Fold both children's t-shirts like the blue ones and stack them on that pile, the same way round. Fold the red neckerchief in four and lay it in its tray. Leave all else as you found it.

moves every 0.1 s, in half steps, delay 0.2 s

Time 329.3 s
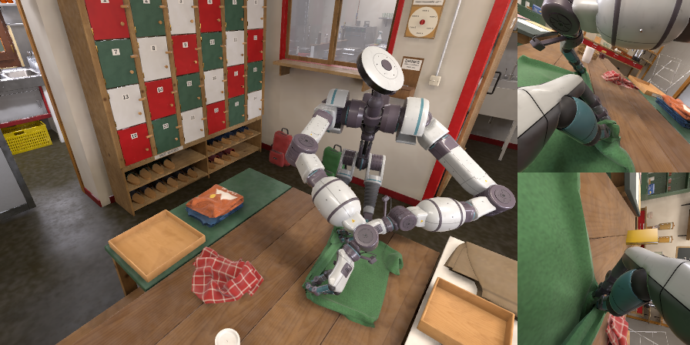C530 R554716417432569525472506404000t521547654i532563655m506562654e550638526 L597714485425552541554513583004t520453653i529432655m506426654e764687508

R499504497503500503500t501483499i500523501m500523501 L504504502503500503500t501519500i500480499m500485500
R500504496505500504500t501480499i499524499m500517500 L504506500504500506500t501522501i500479500m500486501
R501502494504500506500t500485500i500519499m500511500 L505504498504500506500t500515500i500486499m500492500
R501502492502500505500t500494500i500507499 L507504499504500506500t500505500i500495500
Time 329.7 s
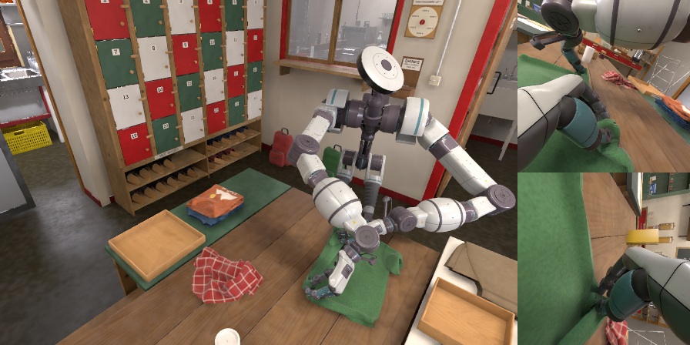C530 R554717417431567526471508405022t521537653i530577656m506580655e551639526 L597715485424550541554513583027t521464653i530419655m505415654e764687508

R503502493502500505500t500499500 L509502499502500505500
R503502493504500506500i500498500 L509502499502500505500i500501500m500501500
R504502491504500506500i500499500m500501500 L510502498505500504500
R507502490502500505500 L512502497504500506500
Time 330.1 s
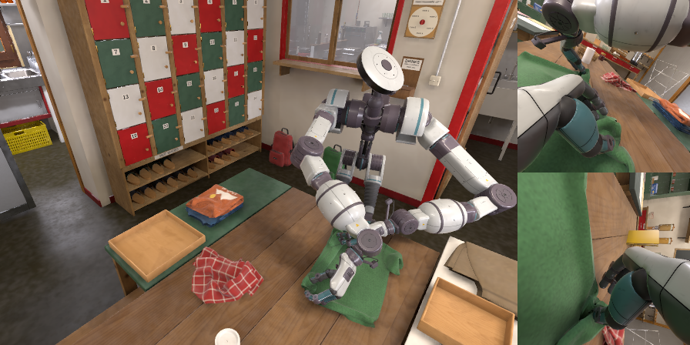C530 R554717415428564528471509405041t521527653i530589655m506587655e555640524 L598715485422546542553513584044t521474653i530410655m505410654e766686509

R507500488502498505500e524502489 L514502497504500506500
R506500487502498505500e527498488 L513500499
R506500487502500505500 L512500498503500503500
R504500491 L510500498
